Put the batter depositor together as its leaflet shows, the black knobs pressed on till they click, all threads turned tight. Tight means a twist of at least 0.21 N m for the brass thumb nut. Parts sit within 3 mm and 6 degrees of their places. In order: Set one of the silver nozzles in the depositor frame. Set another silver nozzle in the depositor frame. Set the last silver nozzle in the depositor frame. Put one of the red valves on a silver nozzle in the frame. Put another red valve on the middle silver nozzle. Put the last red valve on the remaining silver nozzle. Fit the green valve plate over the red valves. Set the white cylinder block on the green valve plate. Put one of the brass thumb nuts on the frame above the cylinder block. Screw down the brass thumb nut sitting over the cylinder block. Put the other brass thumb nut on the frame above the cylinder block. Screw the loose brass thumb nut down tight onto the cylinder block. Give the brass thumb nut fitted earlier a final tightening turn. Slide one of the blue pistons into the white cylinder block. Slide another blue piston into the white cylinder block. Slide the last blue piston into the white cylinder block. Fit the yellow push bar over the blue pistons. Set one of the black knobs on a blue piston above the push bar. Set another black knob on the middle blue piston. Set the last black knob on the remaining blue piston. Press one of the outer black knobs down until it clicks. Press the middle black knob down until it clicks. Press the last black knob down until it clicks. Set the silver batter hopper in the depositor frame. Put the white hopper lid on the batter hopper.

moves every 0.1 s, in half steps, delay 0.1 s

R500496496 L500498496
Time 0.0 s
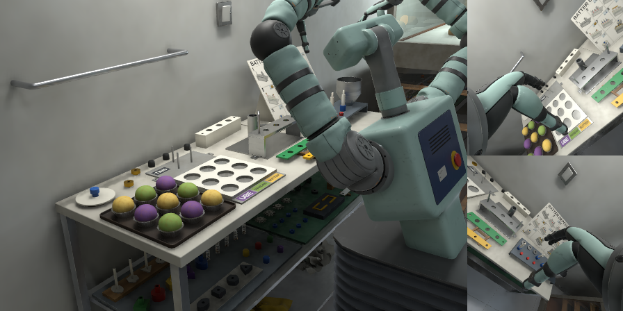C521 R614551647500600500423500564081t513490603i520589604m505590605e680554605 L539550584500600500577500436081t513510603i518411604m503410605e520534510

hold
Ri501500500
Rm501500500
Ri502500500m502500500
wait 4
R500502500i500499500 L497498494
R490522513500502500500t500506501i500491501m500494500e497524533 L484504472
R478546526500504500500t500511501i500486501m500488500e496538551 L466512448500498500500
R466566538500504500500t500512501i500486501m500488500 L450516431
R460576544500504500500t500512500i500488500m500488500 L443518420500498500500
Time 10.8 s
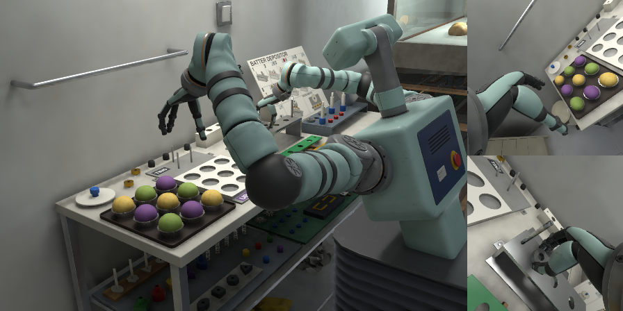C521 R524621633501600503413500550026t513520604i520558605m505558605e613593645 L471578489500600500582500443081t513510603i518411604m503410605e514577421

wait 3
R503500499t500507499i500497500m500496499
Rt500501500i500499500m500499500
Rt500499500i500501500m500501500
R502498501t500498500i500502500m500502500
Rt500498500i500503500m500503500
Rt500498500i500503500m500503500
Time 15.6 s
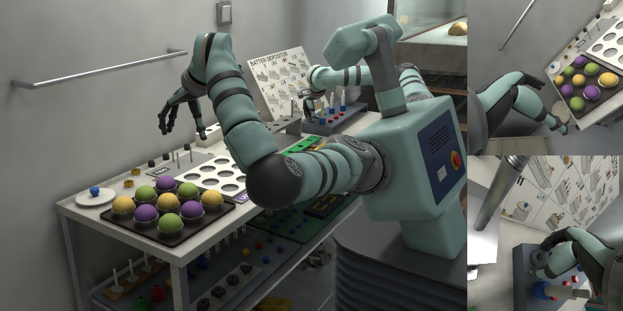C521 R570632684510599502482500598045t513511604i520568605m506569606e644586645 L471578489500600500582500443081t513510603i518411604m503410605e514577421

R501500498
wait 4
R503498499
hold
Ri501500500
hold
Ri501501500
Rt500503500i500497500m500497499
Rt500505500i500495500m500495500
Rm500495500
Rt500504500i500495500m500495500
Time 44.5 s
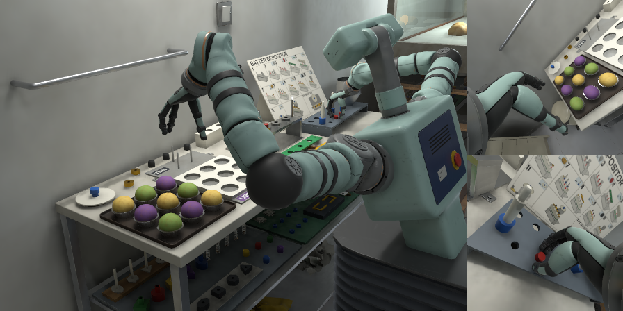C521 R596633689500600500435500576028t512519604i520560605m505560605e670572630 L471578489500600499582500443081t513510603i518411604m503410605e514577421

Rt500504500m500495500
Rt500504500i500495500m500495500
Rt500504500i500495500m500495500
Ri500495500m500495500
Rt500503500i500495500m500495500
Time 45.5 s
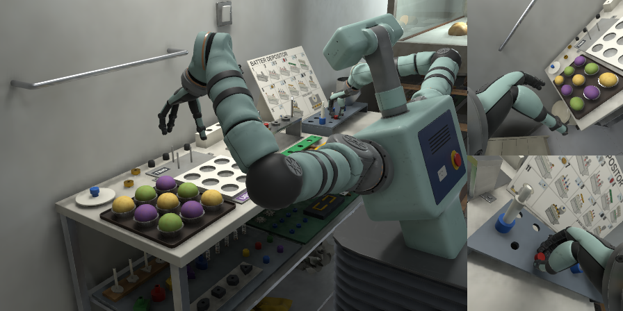C521 R596633689500600500435500576012t513525604i520550605m506551605e670573630 L471578490500600499582500443081t513510603i518411604m503410605e514577421

R501454498
R497432494
R490416489i499497499
R476408481500496500500
R462410471500492500500m499496499
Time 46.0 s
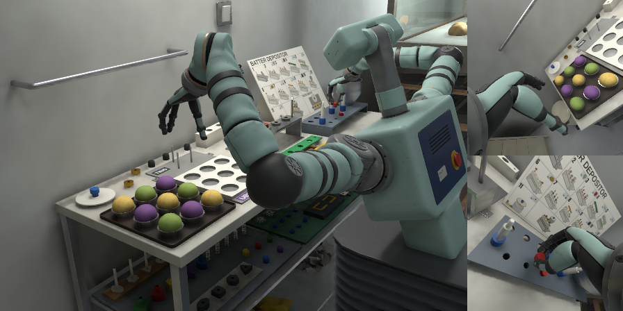C521 R594616688500600500435500576012t513526604i520550605m506551605e671571628 L471577489500600499582500443081t513510603i518411604m503410605e514577421

R445426459500488500500t500507498i500496499
R431444448500486500500t500508498
R422462443500486500500t500509497i500495498m500495498
R419474441500486500500e436534542
R417478440500488500500e430524536
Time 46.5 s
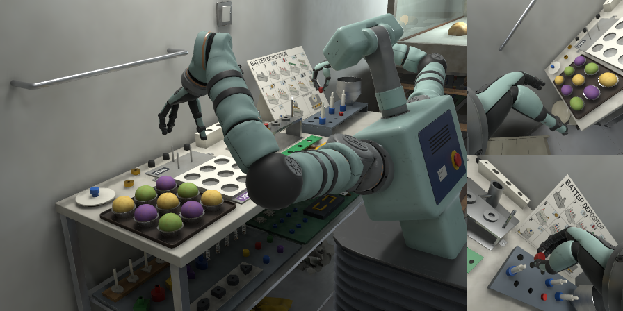C521 R576600675500600500426500568011t513526604i520550605m505550605e662578636 L471578490500600499582500443081t513510603i518411604m503410605e514577421

R416480437500486500500t501509498e423524533
R416480437499486502500
R418482438499486502500
R416486437501486503500
R417496440502486501500
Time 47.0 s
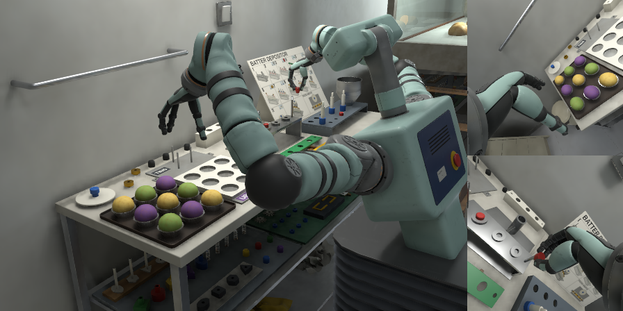C521 R552596658500600500418500558011t513526604i520550605m505550605e641583644 L471578489500600499582500443081t513510603i518411604m503410605e514577421

R426522445500488500500
R438550452499488502500
R460570470499492502500
R480576483
R493564491
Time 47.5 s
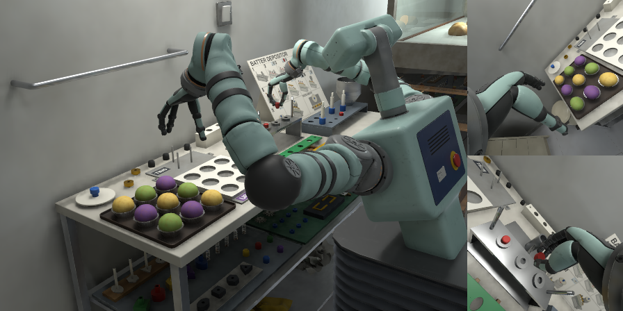C521 R535608646500600500413500550011t513526604i521550605m505550605e625589646 L471578489500600500582500443081t513510603i518411604m503410605e514577421

R500546496
R501524498
hold
hold
hold
hold
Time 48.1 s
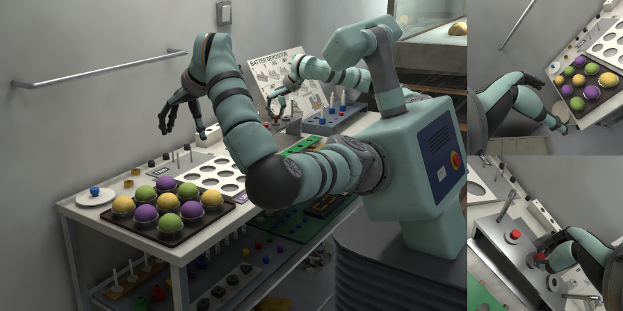C521 R534617646500600500413500549011t513526604i521550605m505550605e625594647 L471578489500600500582500443081t513510603i518411604m503410605e514577421

R502498501501500498500
R502500501502500497500
R502504501502500497500
R502504501
R503504499
R503504499
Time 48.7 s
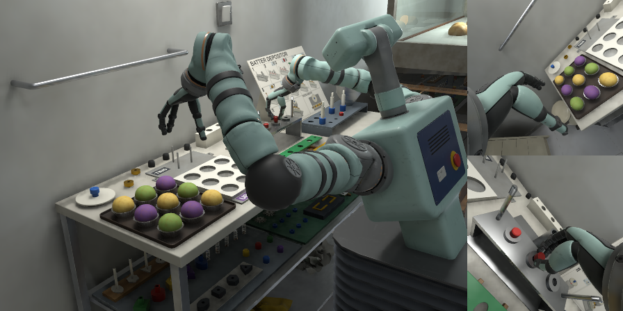C521 R534618646502600501413501550011t513526604i521550605m505550605e624594647 L471578489500600500582500443081t513510603i518411604m503410605e514577421

R503504499
R501504498
R501504498
R503500499
hold
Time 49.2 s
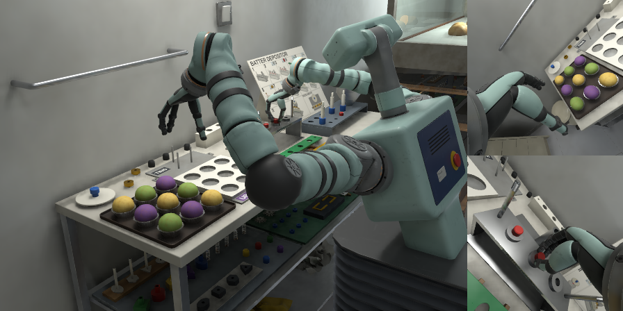C521 R534620646502600501413501550011t513526604i521550605m505550605e624595647 L471578489500600500582500443081t513510603i518411604m503410605e514577421

hold
Rt500507498i499497499m500496498
R503500499t500502500i500499500m500499500
Rt500499500i500501500m500501500
R503498499t500499500i500501500m500501500
Rt500498500i500502500m500502500
Rt500498500i500503500m500503500
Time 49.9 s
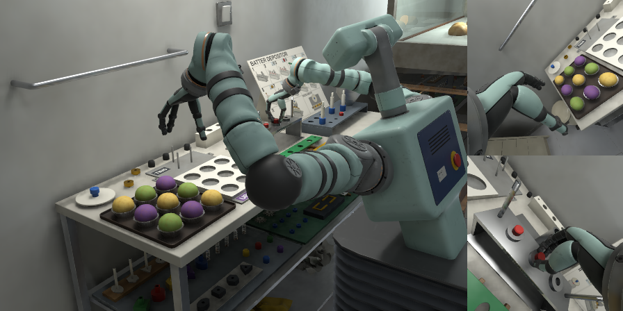C521 R534620646502600501413501549014t513525604i521551605m505551605e625595647 L471578489500600500582500443081t513510603i518411604m503410605e514577421

R502494501t500494500i500508500m500508500
R502488501i500509500m500509500
R503462499t500497500m500506500
R504434500t500499500m500502500
R512414507500502500500i500500501
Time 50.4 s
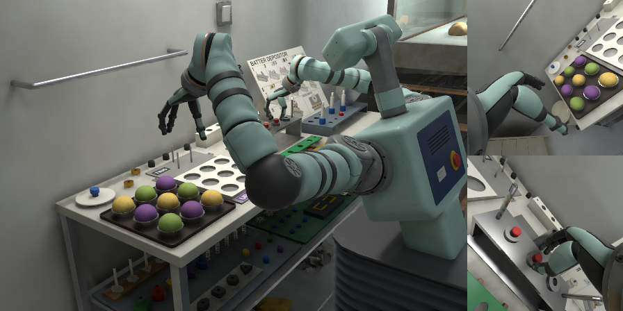C521 R534617646502600501413501549028t513519604i520559605m505560605e624593647 L471578489500600499582500443081t513510603i518411604m503410605e514577421

R523406516500506500500
R541418529500518500500
R557438541500532500500
R569464552502538501500
R577488559502538501500
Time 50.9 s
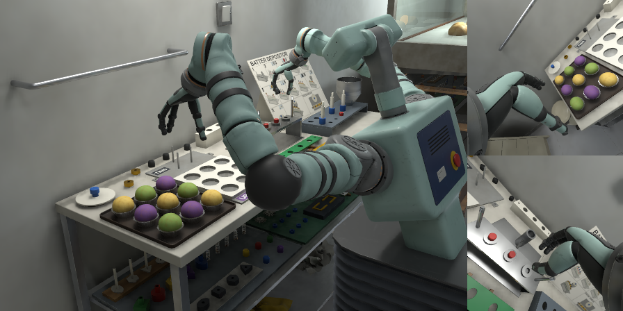C521 R542596652502600501421501561028t513519604i520559606m505560605e628582645 L471578489500600500582500443081t513510603i518411604m503410605e514577421

R579502560500536500500
R578506557500536500500
R580510558500538500500
R579510560500538500500
R577508559500538500500
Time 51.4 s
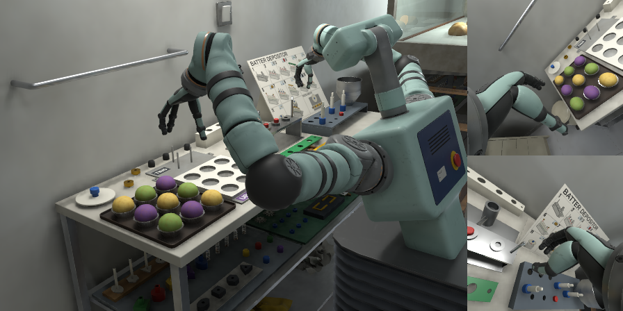C521 R563596669501600500448500585028t513519604i520559606m505560605e645579643 L471578489500600500582500443081t513510603i518411604m503410605e514577421

R577508559500536500500
R578510557500536500500
R578510557503538499500
R578514557503538499500
R574522555500536500500
